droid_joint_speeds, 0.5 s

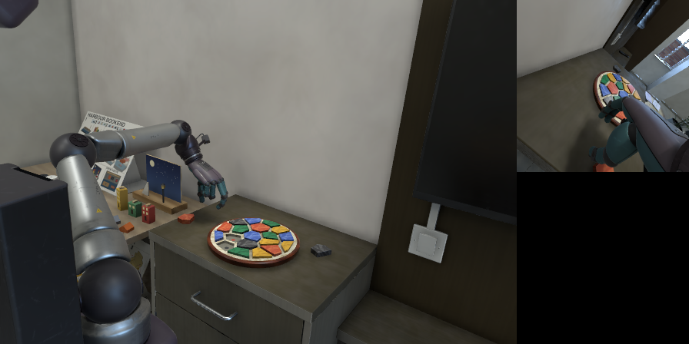R joints -62 58 -76 70 19 87 89, 569 134 59, 2 0 -100, 0 -100 0, 54, tips 15 12 125, 24 81 126, 6 81 125, -10 40 66, -22 39 59. Torso joints 533. Base. Camera -351 -512 548, 84 44 -32, 48 -87 6

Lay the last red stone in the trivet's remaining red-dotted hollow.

[-0.33, -0.02, -0.04, 0.29, 0.01, -0.10, 0.03, 0.44, 0.000, 0.000, 0.000, 0.000, 0.000, 0.000, 0.000, 0.000, 0.000, 0.000, 0.000, 0.000, 0.000, 0.000, 0.000, 0.002, 0.000, 0.000, 0.000]
